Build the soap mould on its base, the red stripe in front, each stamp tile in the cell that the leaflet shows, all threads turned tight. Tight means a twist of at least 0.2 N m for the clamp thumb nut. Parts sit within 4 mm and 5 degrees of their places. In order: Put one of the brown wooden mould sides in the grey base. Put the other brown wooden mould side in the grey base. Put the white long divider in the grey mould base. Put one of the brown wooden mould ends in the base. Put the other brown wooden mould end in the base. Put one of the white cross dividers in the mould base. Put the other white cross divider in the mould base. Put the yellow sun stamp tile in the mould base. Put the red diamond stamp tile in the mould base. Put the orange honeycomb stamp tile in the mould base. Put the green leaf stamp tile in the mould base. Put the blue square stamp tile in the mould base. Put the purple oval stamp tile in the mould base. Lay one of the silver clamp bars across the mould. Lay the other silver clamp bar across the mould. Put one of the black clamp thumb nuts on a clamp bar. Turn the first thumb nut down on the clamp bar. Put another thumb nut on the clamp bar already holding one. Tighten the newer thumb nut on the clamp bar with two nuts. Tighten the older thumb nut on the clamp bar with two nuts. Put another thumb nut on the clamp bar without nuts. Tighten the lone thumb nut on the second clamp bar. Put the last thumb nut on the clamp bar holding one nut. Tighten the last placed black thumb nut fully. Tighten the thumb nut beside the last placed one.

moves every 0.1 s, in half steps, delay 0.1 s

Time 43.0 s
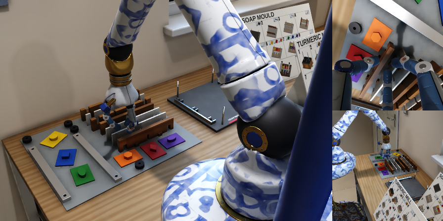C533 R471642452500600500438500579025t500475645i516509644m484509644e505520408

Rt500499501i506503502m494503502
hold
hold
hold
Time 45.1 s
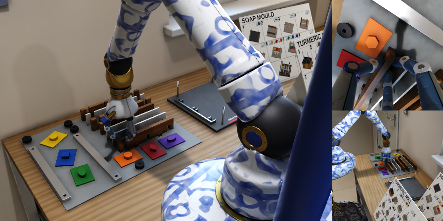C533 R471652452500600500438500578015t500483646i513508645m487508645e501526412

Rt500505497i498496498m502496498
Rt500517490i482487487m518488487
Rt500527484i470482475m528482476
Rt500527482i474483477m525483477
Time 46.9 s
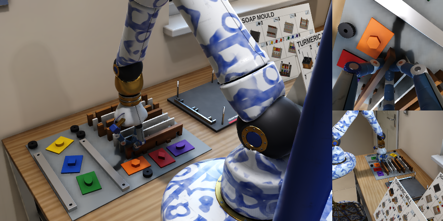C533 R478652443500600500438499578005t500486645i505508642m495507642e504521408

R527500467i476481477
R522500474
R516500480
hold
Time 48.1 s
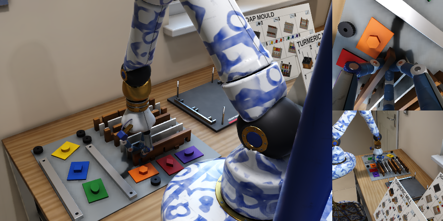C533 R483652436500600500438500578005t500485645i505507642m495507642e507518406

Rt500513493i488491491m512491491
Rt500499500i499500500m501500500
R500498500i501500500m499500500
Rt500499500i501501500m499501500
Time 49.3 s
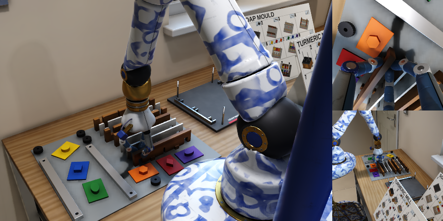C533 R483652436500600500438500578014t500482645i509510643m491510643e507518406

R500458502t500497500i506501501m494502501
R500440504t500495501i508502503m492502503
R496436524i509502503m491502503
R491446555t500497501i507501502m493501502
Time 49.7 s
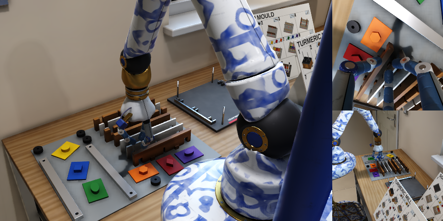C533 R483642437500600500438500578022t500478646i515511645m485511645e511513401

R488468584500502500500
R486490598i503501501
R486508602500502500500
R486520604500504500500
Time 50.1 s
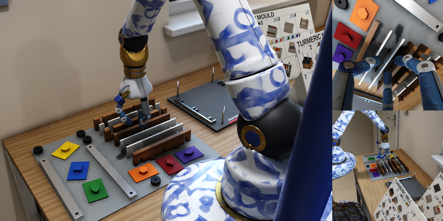C533 R481637455500600500439500579030t500477647i520512646m480512646e512515405

R487526596
R488526584
R490522565
R493516547502502500500
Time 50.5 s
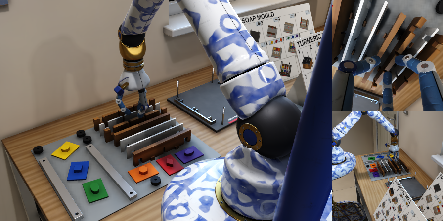C533 R478642474500600499440501580031t500476647i521512647m480512646e508526418

R495510527
R497504510
hold
hold
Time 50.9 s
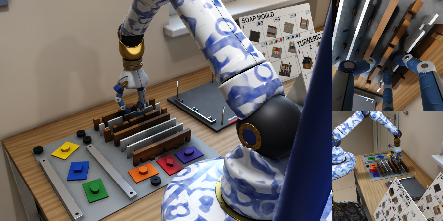C533 R477643479501600499441501581031t500476647i521512647m480512646e507531422

hold
hold
R500510500
R502520500
R502526500
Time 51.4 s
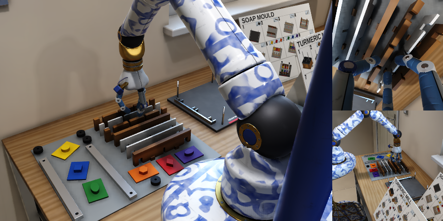C533 R477644479501600500441501580031t500476647i521512647m480512646e507531422

R502526500
R500528500
R500526500
R500516498
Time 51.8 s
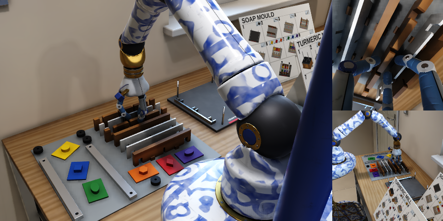C533 R478651479501600500441501580031t500476647i521512647m480512646e506534424

R502508498
hold
hold
Rt500503500i497498500m501499501
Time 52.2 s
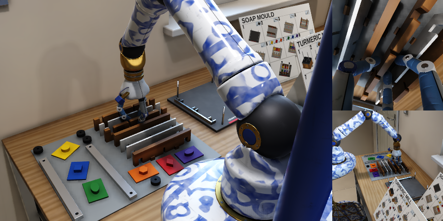C533 R478652478501600500441501580031t500477647i521512647m480512646e505535425

Rt500508500i493496500m506496501
Rt500507500i495497500m505497500
Rt500508497i489494495m511494495
Rt500518490i477487485m523487485
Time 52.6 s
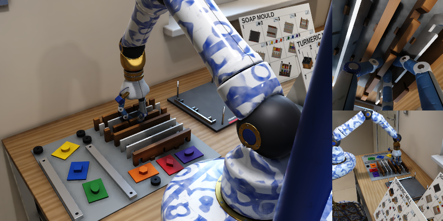C533 R478652478501600500441501580019t500483647i515509647m484509647e505535425

Rt500527483i468481474m531481475
Rt500529481i475482478
Ri476482478m524483478
Rt500528482
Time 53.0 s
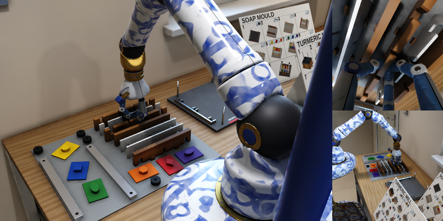C533 R478652478501600500441501580005t500485645i505507642m494507642e505535425

hold
hold
R500484500
R500466500
R500446498
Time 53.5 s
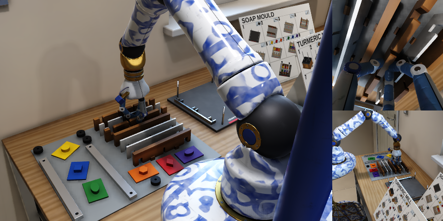C533 R478652478501600500441501580005t500485645i505507642m494507642e505535425

R502430500
R508418501
R521420506
R550442517
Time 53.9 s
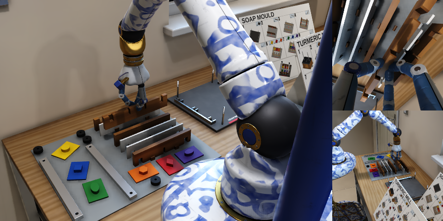C533 R478638478500600500441500580005t500485645i505507642m494507642e509527420

R579466526500498500500
R597486531
R604494532
R604498532
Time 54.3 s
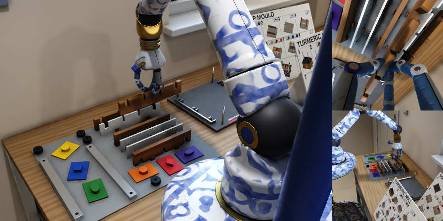C533 R493629483500600500440500580005t500485645i505507642m494507642e517522419

R604498532498498500500
R604500532
R604500534500498498500
R604500534
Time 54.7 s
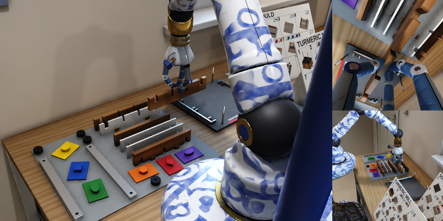C533 R512629489500600499439500579005t500485645i505507642m494507642e527521424

R604498532
R604498532500498500500
R604500532
R602500532
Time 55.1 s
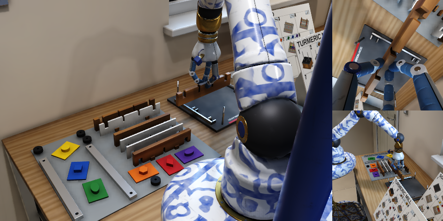C533 R537629497500600499438501579005t500485645i505507642m494507642e537523428

R599502530
R585512526502498500500
R566528522
R540546514
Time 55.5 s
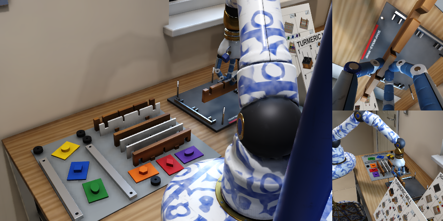C533 R557630503500600499438501578005t500485645i505507642m494507642e547528433

R517556506
R504550502
R500538498
R500520498
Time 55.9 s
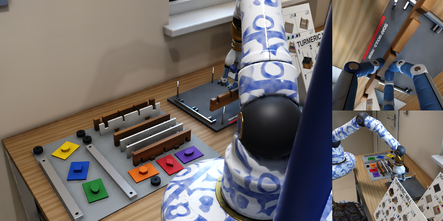C533 R563640505500600499437501578005t500485645i505507642m494507642e550534438

hold
R500500500
hold
hold
R500502498
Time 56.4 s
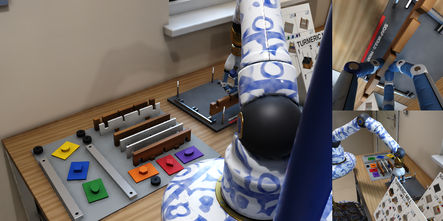C533 R563643505500600500437500578005t500485645i505507642m494507642e550535439

R500508498498500500500
R502510498
R502510498498500500500
R502510498
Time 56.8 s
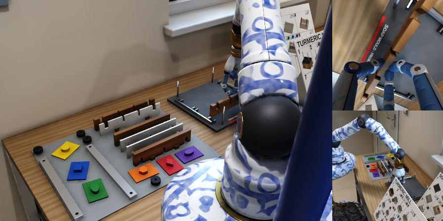C533 R563645504500600499437501578005t500485645i505507642m494507642e550536439

R500510498498500500500
R500510498
R500510498
R500510500
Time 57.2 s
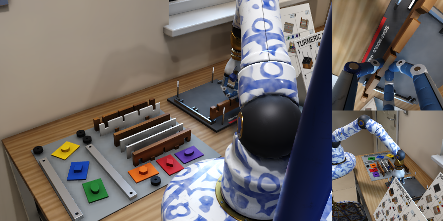C533 R563647504500600498437502578005t500485645i505507642m494507642e550538440

R500510500
R500512500
R500512500
R500510500
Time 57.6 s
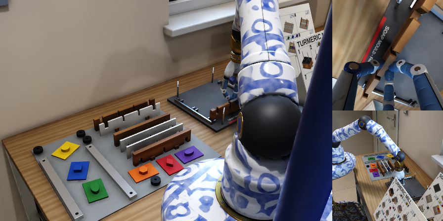C533 R563650504500600498437502578005t500485645i505507642m494507642e550539441

R500510500
hold
R500500500
hold
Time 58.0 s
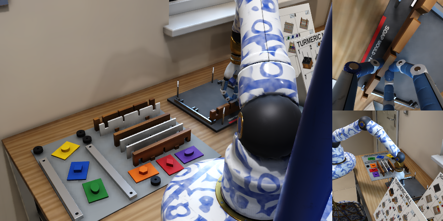C533 R563651504500600498437502578005t500485645i505507642m494507642e550540441

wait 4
Rt500525485i478484481m522484481
Rt500512495i489492493m511492493
R498500498t500499500i500500501m500500501
Rt500499500i501500500m499500500
Rt500499499i501501499m499501499
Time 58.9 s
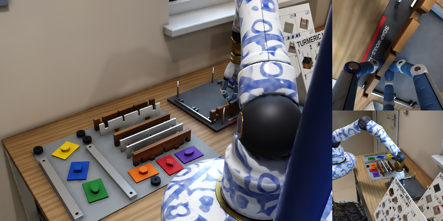C533 R563651504500600498437502578008t500483646i506508643m493508643e550540441

Rt500499499i501501499m499501499
Rt500497500i503501500m497501500
Rt500494500i509503502m492502502
Rt500495501i510503503m491502503
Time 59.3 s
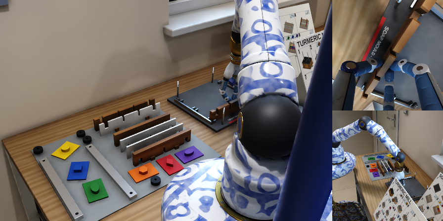C533 R563651504500600498437502578014t500480646i508509643m491509643e550540441

Ri509502503m491502503
Ri506501502m494502502
R496500496i504501501
R487500489m498501501
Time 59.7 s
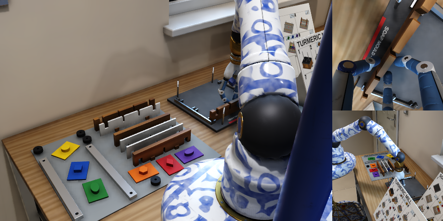C533 R563651504500600498437502578029t500476646i518511646m481511646e550540441

R478500484
R476502480502500500500i501500501
R474502480m499500500
R474502480
